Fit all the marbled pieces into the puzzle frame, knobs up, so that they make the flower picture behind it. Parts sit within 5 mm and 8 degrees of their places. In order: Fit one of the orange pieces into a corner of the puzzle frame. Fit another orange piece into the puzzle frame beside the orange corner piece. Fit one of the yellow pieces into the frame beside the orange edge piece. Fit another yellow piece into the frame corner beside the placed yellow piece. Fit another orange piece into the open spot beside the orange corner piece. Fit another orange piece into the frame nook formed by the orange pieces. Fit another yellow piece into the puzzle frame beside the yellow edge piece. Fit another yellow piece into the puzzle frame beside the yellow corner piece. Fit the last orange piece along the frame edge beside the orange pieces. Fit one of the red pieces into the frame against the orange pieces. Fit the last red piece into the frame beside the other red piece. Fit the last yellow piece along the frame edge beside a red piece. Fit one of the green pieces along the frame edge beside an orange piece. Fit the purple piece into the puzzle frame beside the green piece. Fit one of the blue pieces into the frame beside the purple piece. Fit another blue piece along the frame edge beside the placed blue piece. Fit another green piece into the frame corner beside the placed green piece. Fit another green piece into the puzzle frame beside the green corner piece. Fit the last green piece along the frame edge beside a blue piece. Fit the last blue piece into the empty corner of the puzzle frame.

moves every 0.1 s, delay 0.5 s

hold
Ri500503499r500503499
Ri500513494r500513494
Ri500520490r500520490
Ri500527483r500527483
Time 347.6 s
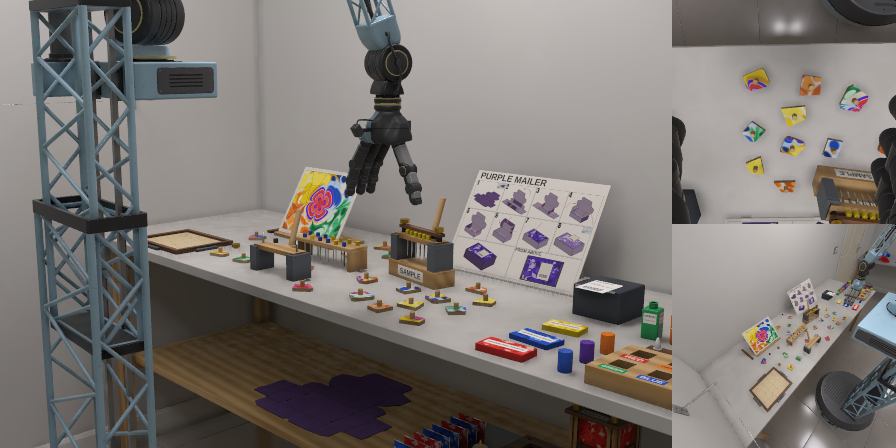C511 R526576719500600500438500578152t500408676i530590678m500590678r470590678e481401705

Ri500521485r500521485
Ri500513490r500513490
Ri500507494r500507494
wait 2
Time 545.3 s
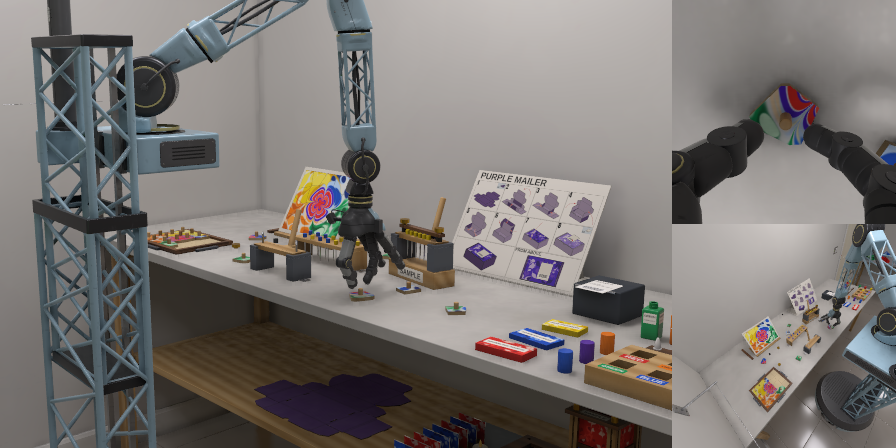C511 R512636760500600500566500575031t500471676i530621660m500526678r470625657e496452757

R500511500t500506500m500494500
R500508500t500506500m500494500
Rt500506500m500494500
Rt500505500m500494500
Rt500506500m500499500
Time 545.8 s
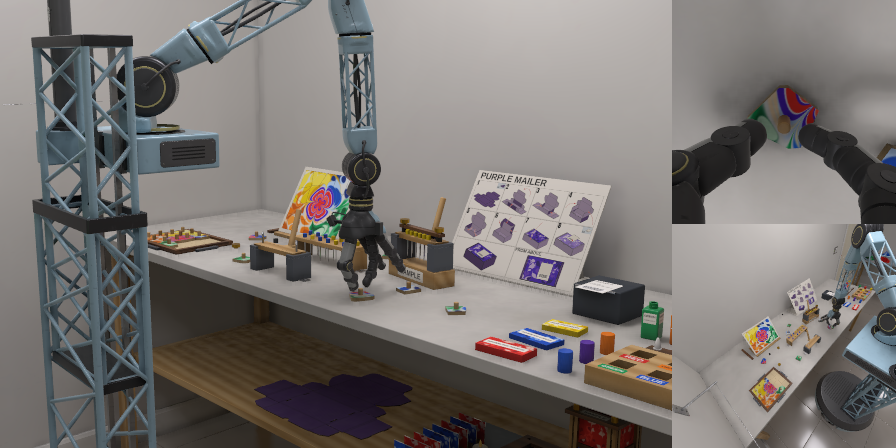C511 R512638760500600500566500575023t500474676i530621661m500521678r470625657e497454757

Rt500502499m500497498
Rt500504498i500503497m500492497r500498502
R500501500t500506497i500499500m500487495r500494505
R500495500t500507497i500496504m500486494r500493506
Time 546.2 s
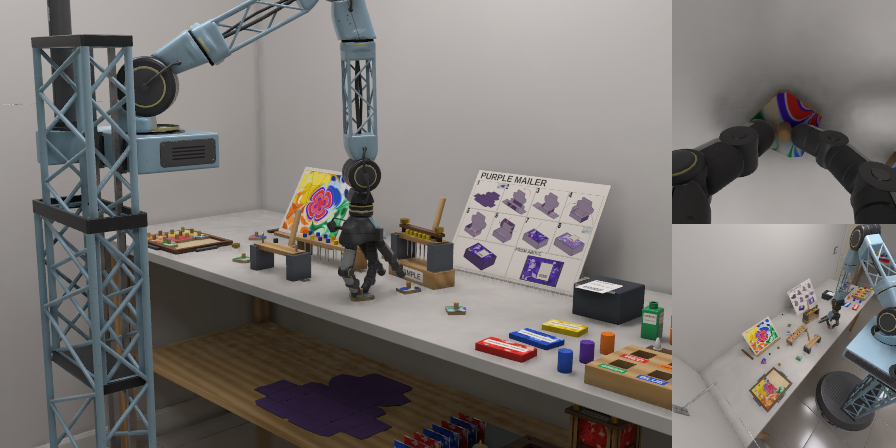C511 R513642760500600500566500575011t500481676i530620661m500515679r470625657e499457757

R498486501i500494504r500492506
R494471507t500507497i500495504m500487495r500492506
R488458514i500493505r500492506
R478450525499498500500i500492505r500492505
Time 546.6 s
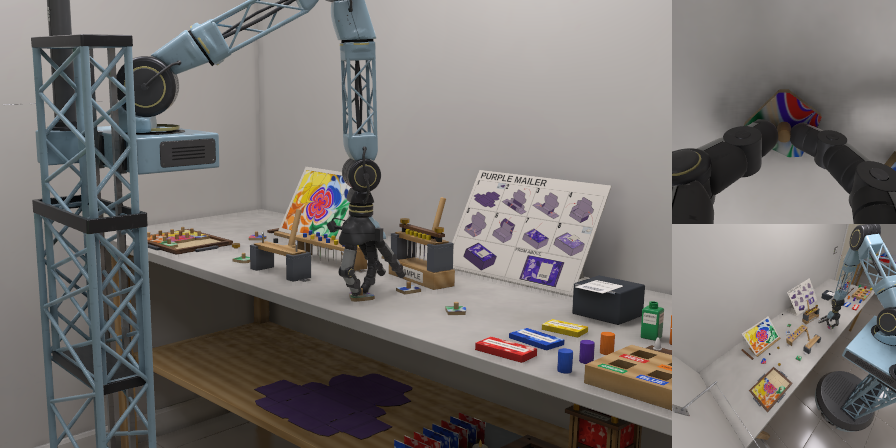C511 R513642760500600500566500575008t500483676i530620661m500515679r470624657e499457758

R469449535499497500500i500496503r500492505
R461455545500496500500i500497502r500492505
R455462550500496501500i500498501r500492505
R453467551500496501500i500501499r500493504
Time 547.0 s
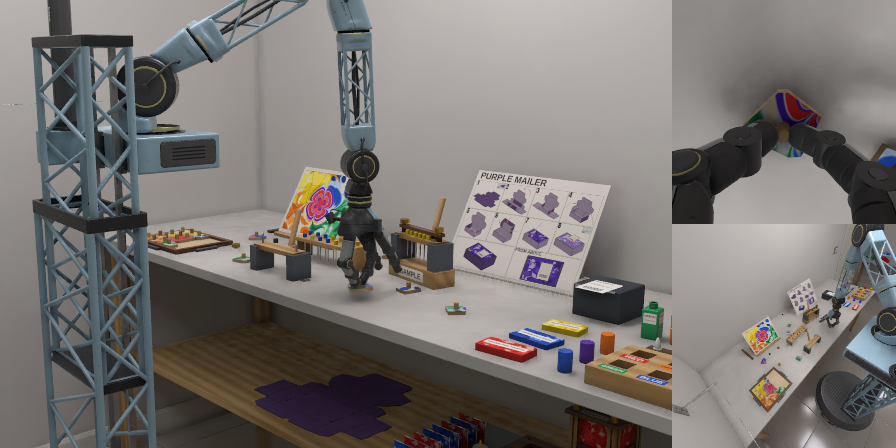C511 R511634762500600501566500575007t500483676i530612667m500513678r470614666e496452758

R454469552500496501500i500500499m500488495r500496502
R454470552500496501500i500498501e455474524
R454471551500496501500i500495503r500498500e455476519
R455475550500496501500i500494503e459480516
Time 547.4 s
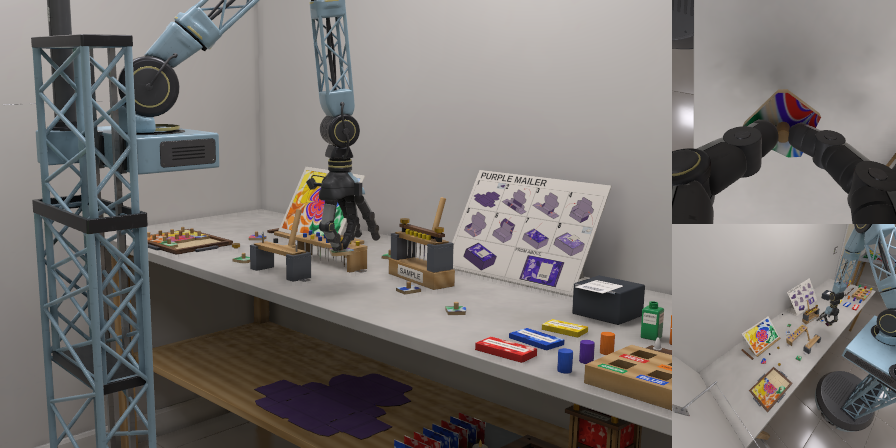C511 R498615776501600500563499578007t500483676i530606672m500513678r470604672e479433768

R455480551500497501500i500496502r500497501e464485515
R454489552500496501500e473493518
R453497552500496500500i500497501r500498501e480500523
R455504550501496500500e487506526
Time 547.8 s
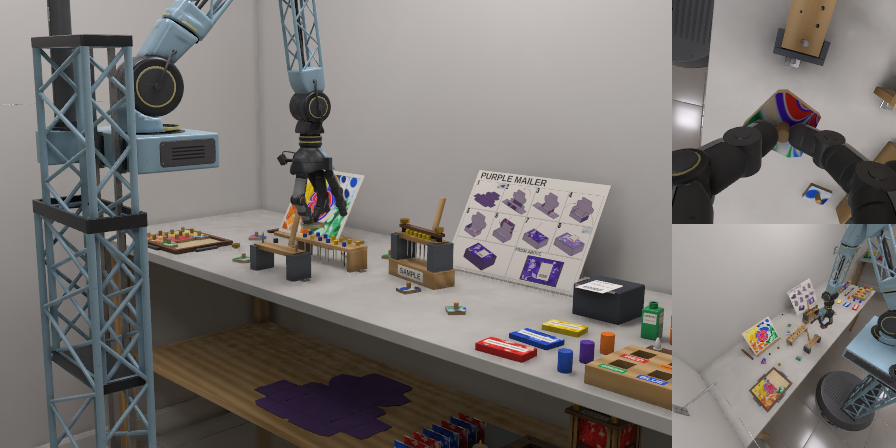C511 R479602797500600500558500581007t500483676i530604672m500513678r470599675e459421781

R457508547501497501500e487509529
R460510545501497501500i500498501e484510533
R459510545501497501500
R458511547501496500500
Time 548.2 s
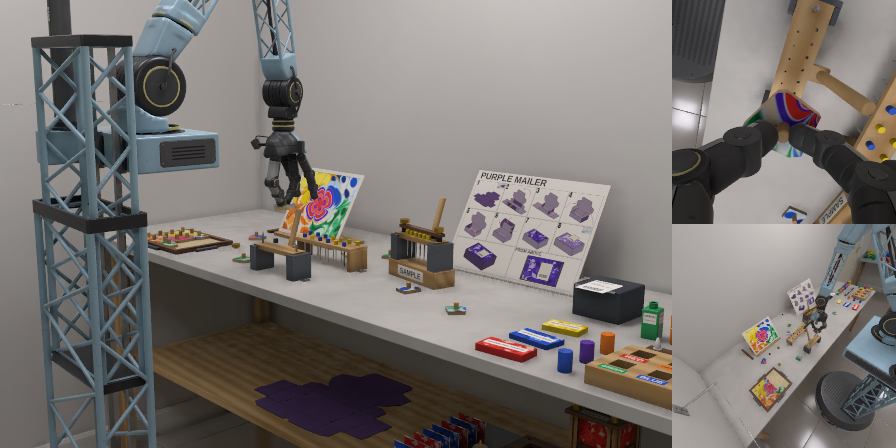C511 R460595817500600499554501584007t500483676i530599675m500513678r470596676e443415789

R456513549500496500500
R454514552500496500500
R452515553501496501500
R452516552501496501500
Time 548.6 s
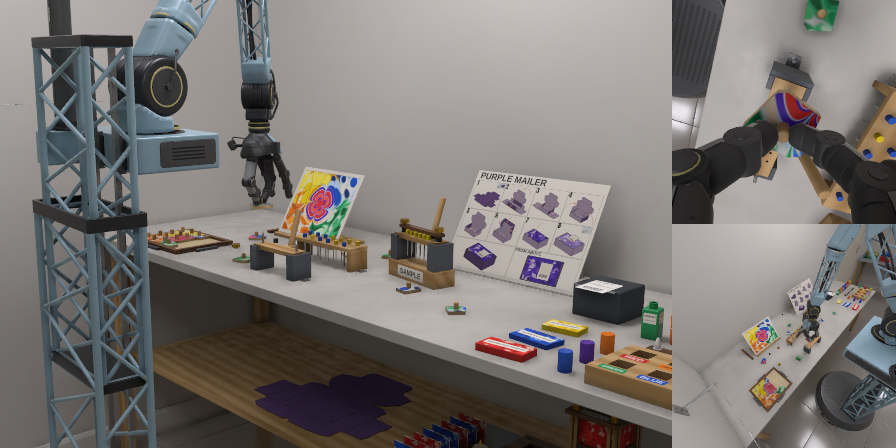C511 R443598836500600499550500587007t500483676i530596676m500513678r470595676e436418802

R452517552501496500500
R452519553501496500500
R452520553501496500500
R453520552501496500500e475530532
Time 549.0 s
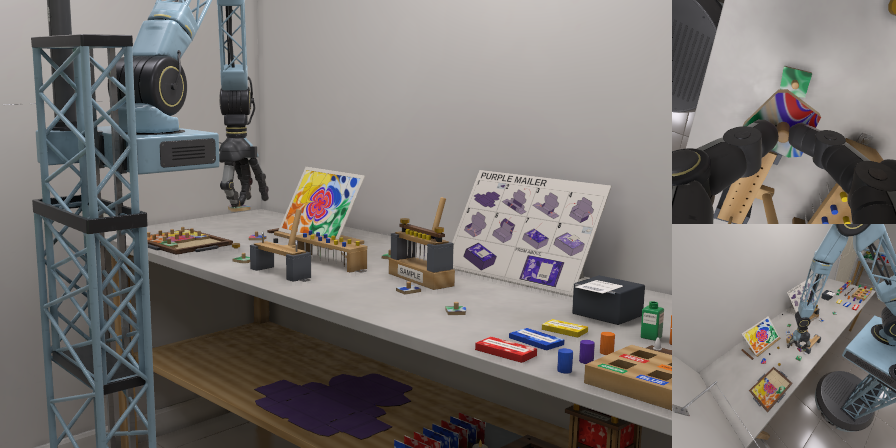C511 R425604857500600499545501589007t500483676i530595676m500513678r470595676e425424818

R454521551501496500500
R455523549501496500500
R461527543501497500500
R469530535501497500500
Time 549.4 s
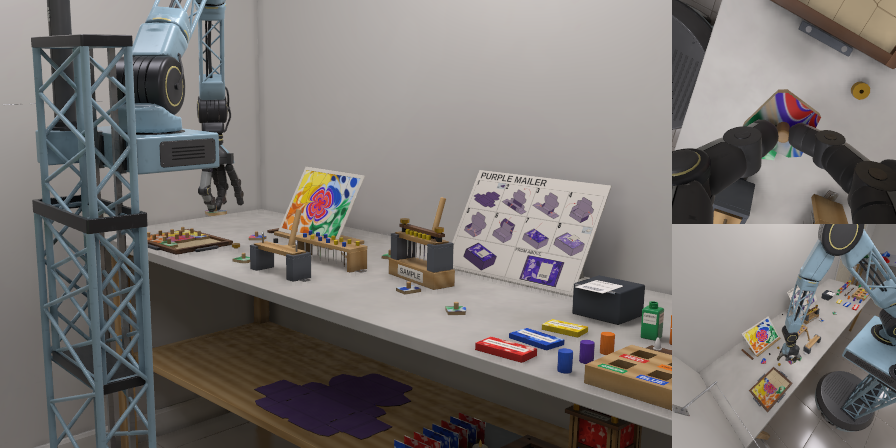C511 R405611878500600499540501592007t500483676i530595676m500513678r470595676e412433833

R480533524
R488533514
R496527505
R499518501
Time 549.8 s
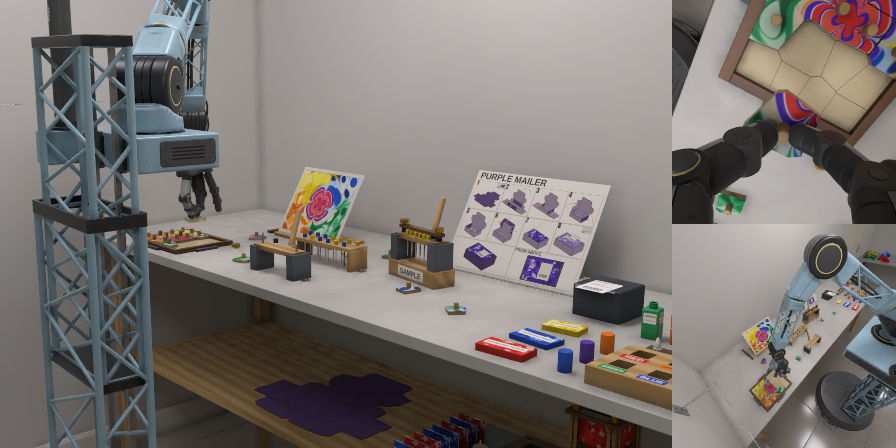C511 R386620898500600499535501594007t500483676i530595676m500513678r470595676e402446846

R501508500
hold
hold
hold
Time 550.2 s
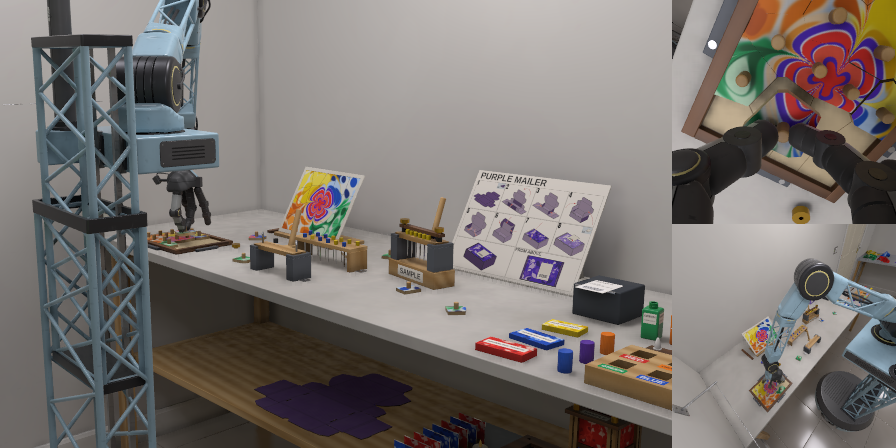C511 R378632907500600499533501594007t500483676i530595676m500513678r470595676e395461855

hold
R500500500
R500501500
R499502500500499501500
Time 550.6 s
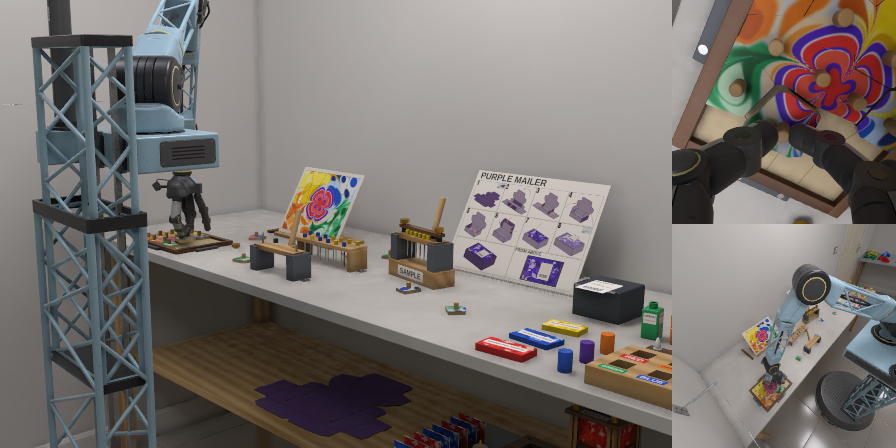C511 R378637907500600500533500594007t500483676i530595676m500513678r470595676e394465857

R499503500
R500505500
R499505499
R499506499
R499505500
R500504500
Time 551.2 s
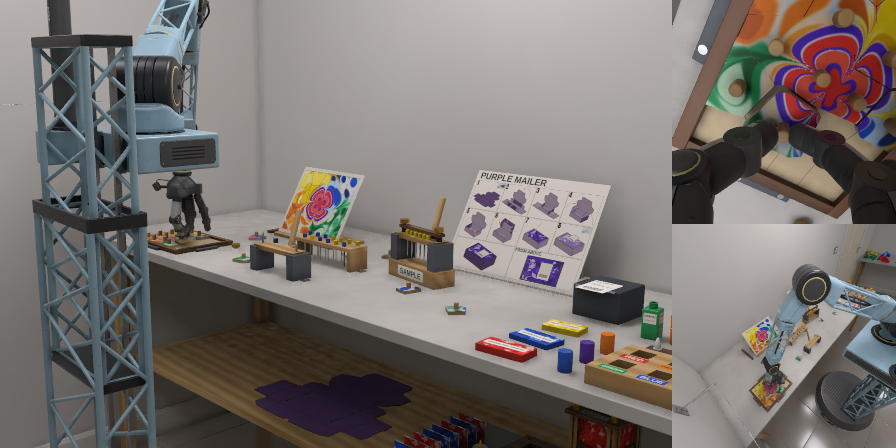C511 R378637907500600500533500595007t500483676i530595676m500513678r470595676e394465857

R500502500
hold
hold
hold
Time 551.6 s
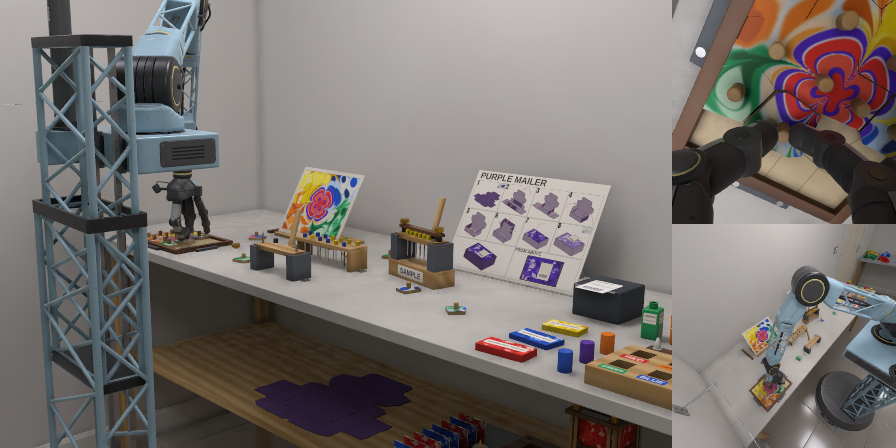C511 R377639907499600500532501595007t500483676i530595676m500513678r470595676e394467858

R500501500t500506498m500491497
Rt500502499m500497499
Rt500499500m500501500
R500500500
Rt500499500m500501500
R500499500t500499500m500501500
R500494500t500497500m500503500
R501489501t500492500i500510495m500509500r500510495
R504481502500499500500t500490500i500517491m500510500r500517491
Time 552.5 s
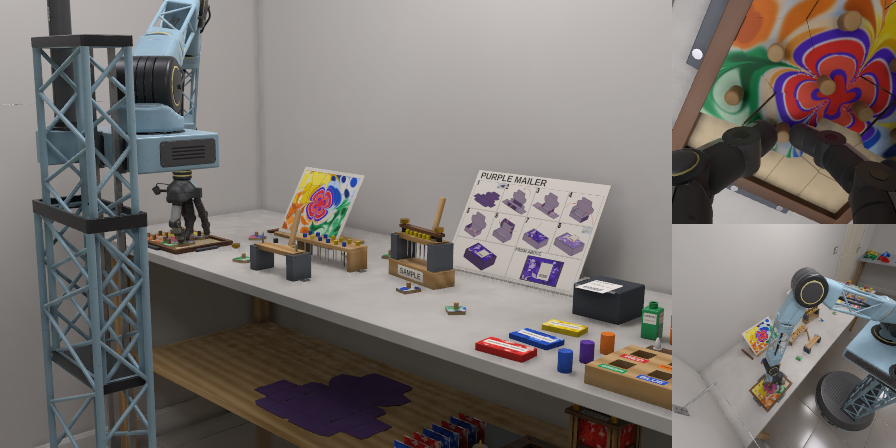C511 R377640907499600500532501595009t500482676i530595676m500515678r470595676e394468858

R509478504500497500500i500517490m500509500r500517490
R519481510500494500500t500496500i500515490r500516489
R529490515500492500500i500512491m500502500r500513490
R542497522500489500500i500510492r500510492
R550500525500485500500i500506494r500506495
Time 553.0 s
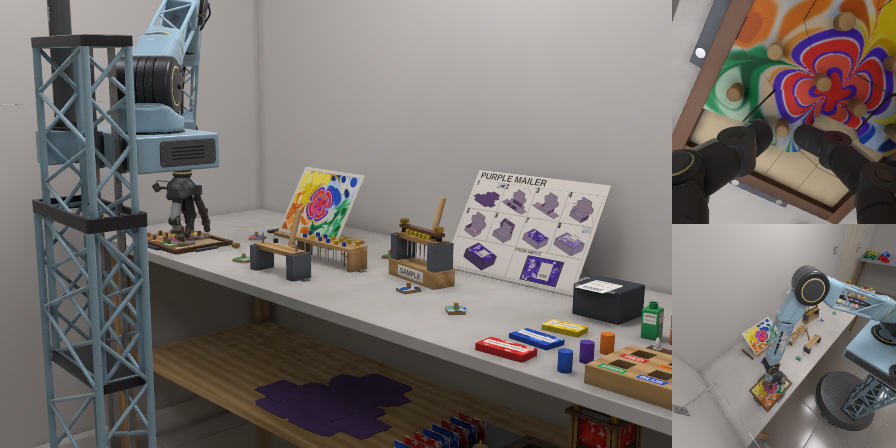C511 R377638908499600500532500595020t500477676i530600674m500520678r470600674e394466857

R556500528500483500500
R557500529500483500500i500503497
R557500530500484500500e548523497
R556500529501484500500i500505496e545524496
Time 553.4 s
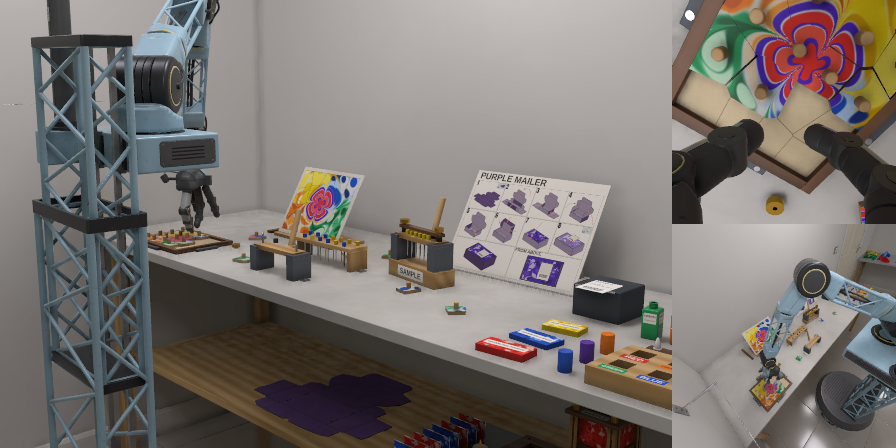C511 R384631911500600500525500597032t500472676i530618663m500527678r470618662e401462855

R551500525501485500500i500505496e538523496
R542500521501488500500i500503498
R529504516501491500500
R520509510500494499500
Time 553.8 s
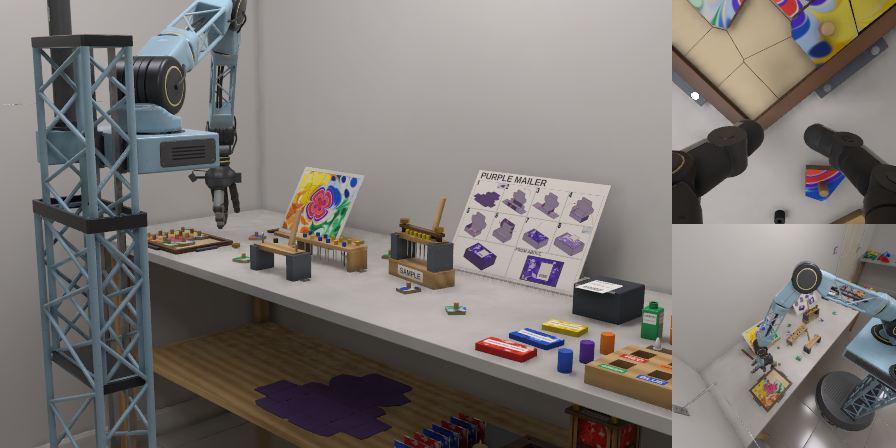C511 R408631924500600499500501600032t500471676i530621661m500527678r470624657e419469855

R510511505
R503510502
R499506500501500500500
hold
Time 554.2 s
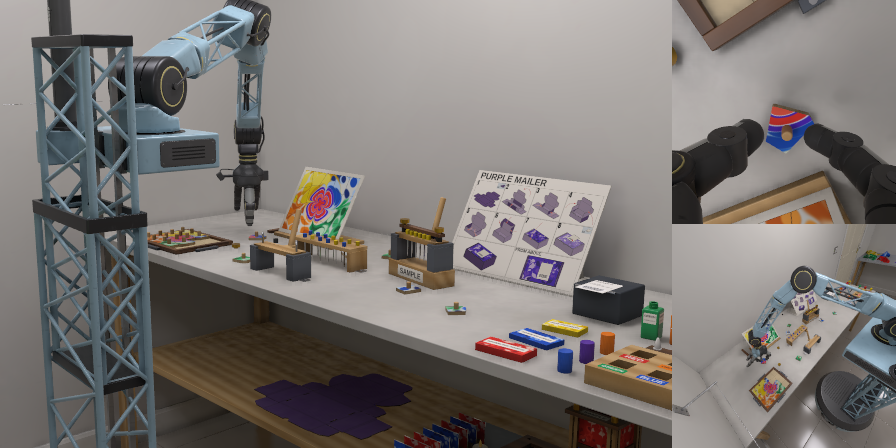C511 R427632934499600500480500598032t500471676i530624657m500527678r470624657e435478854

hold
R500499500
hold
R501501500t500504500m500496500
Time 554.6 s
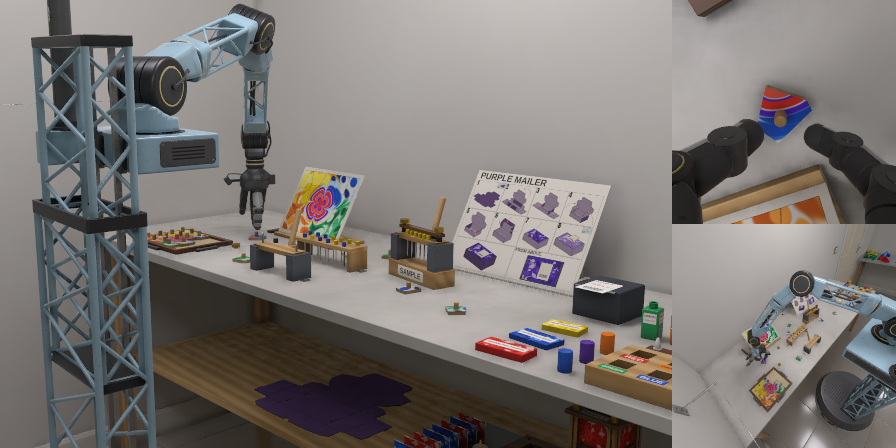C511 R431636936500600499477500597032t500471676i530625657m500527678r470624657e438484855

R502504499t500505500m500494500
R502509498t500505500
R501513498t500505500m500494500
R500514499t500505500m500494500
R500510500t500505500m500494500
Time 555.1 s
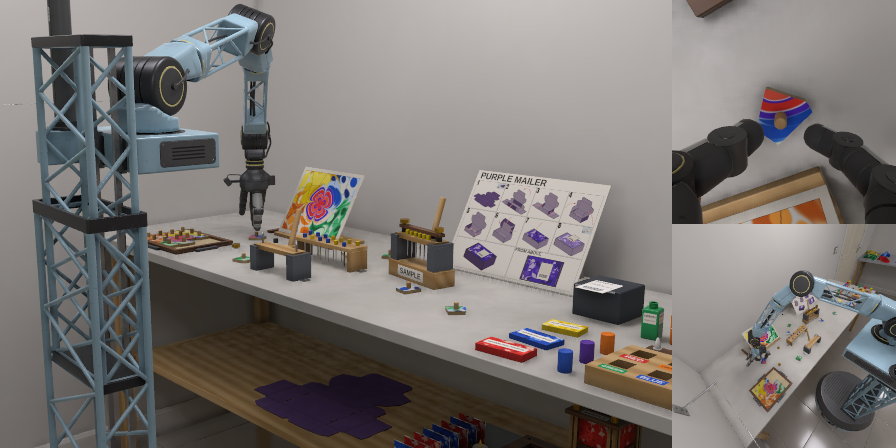C511 R431636936500600500477500597031t500472676i530625657m500526678r470624657e438484855

R501506500t500505500m500494500
Rt500505500m500494500
Rt500505500m500494500
Rt500502499i500499501m500496498
